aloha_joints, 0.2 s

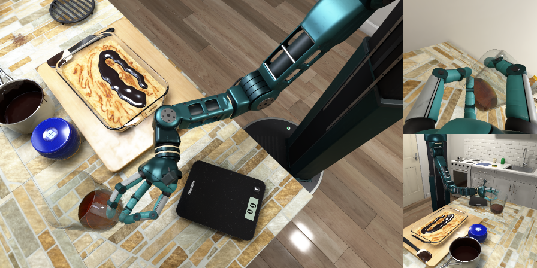R joints -28 30 74 82 -72 19, 554 449 163, 53 84 -7, 85 -53 -1, 28, tips 0 -5 146, 34 20 152, -20 11 153. Torso joints 693. Camera 380 499 751, 4 -41 -91, -100 -7 -1
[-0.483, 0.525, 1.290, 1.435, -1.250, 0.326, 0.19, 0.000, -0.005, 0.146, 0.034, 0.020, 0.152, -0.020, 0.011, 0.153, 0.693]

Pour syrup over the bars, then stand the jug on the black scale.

[-0.409, 0.456, 1.458, 1.470, -1.208, 0.476, 0.09, 0.000, 0.013, 0.134, 0.028, 0.016, 0.150, -0.006, 0.004, 0.146, 0.693]
